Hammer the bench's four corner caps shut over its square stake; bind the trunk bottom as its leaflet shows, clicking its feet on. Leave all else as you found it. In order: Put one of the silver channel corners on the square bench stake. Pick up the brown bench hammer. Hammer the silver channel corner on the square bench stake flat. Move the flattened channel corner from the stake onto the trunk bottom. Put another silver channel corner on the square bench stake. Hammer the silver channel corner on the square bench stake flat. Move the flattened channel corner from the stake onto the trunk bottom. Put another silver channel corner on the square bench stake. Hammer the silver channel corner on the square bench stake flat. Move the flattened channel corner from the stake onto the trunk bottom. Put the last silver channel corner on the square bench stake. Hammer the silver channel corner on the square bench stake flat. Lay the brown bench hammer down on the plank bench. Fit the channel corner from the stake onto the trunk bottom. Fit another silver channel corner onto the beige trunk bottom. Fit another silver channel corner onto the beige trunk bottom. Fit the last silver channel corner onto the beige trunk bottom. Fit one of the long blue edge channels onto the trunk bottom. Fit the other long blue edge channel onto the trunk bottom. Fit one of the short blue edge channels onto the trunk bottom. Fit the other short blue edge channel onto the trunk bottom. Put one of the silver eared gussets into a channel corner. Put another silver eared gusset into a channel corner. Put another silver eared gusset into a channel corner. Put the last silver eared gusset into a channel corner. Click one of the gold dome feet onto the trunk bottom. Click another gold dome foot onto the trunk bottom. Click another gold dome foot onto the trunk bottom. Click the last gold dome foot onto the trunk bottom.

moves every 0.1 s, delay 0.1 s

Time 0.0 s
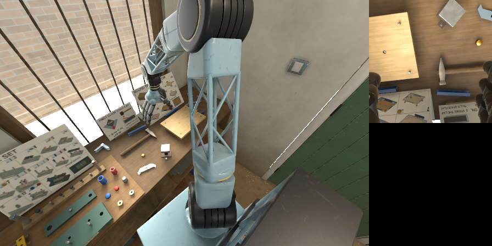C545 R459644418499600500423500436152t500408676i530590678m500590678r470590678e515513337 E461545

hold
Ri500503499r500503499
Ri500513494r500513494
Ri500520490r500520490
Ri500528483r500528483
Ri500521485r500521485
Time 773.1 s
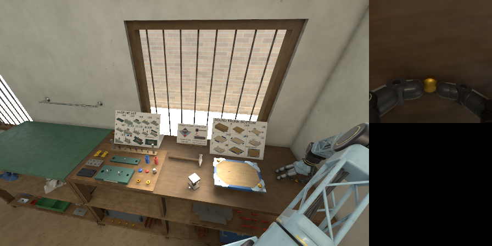C533 R691713402500600500406500534017t500478658i530615665m500518659r470614665e638571330 E488533

R499493500t500505498i500494504m500493498r500492505
R500489500i500494504m500492497r500492505
R500487500t500506497i500494503m500491496r500494504
R501481500t500507497i500495503m500490496r500493504
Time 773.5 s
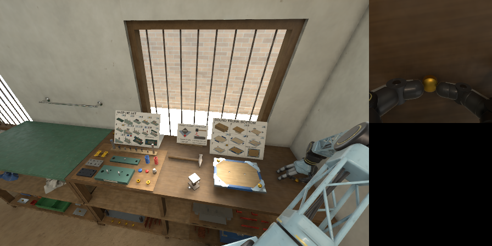C533 R691710402500600500406500534016t500478658i530606671m500518660r470605671e637569329 E488533

R499474501i500495503e496487492
R495463502500499500500i500494503
R487455504499497500500i500496502m500490495r500497501
R472455510500492500500
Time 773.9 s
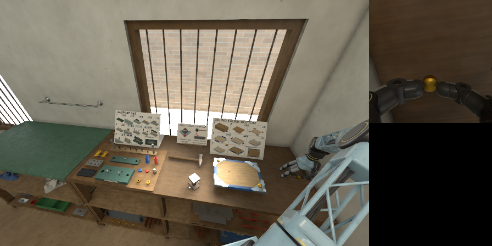C533 R690698402500600500406500533016t500479658i530599675m500518660r470599675e633561325 E488533

R459462514500487500500i500497501r500497501
R450476517499484501500
R444488519499482501500
R441497520500480501500
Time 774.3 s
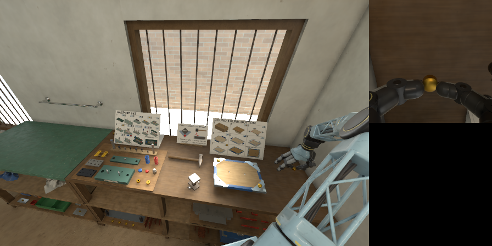C533 R673684408500600500401500515016t500479658i530596676m500518660r470596676e624550325 E488533

R441499519500479500500
R441499519500479500500
R441500520500480501500
R441499520500481501500
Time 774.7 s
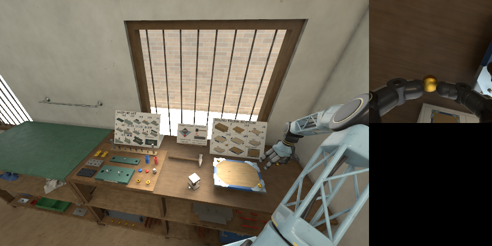C533 R651684415501600500401501489016t500479658i530595676m500518660r470596676e618546327 E488533

R442500519500482501500
R446502518500485501500
R455505515500489500500
R470510510500493500500
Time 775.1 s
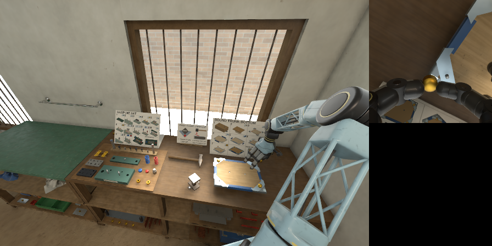C533 R625685423500600500407500462016t500479658i530595676m500518660r470596676e609544334 E488533

R485514505500496500500
R497511501
hold
R499500500
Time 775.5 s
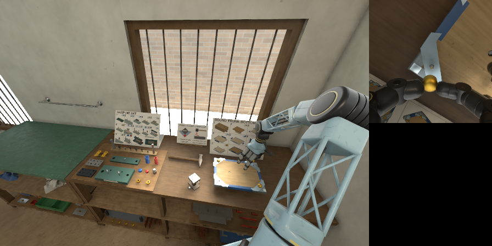C533 R619689425500600500409500458016t500479658i530595676m500518660r470596676e609546336 E488533

hold
R500500500
hold
R502501497500500501500
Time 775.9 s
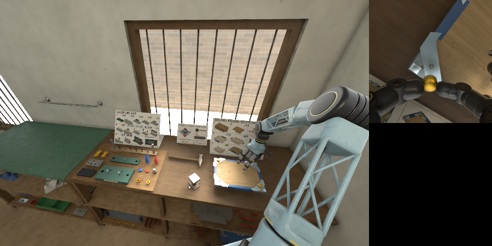C533 R619689425500600500409500458016t500479658i530595676m500518660r470596676e609546336 E488533

R504504491499500502500
R505506488499500502500
R504507491499500501500
R502507496499500501500
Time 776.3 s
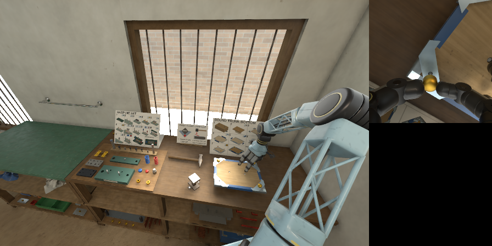C533 R621691421498600499409498458016t500479658i530595676m500518660r470596676e611547335 E488533

R500507499
R500507499
R500507499
R500506500
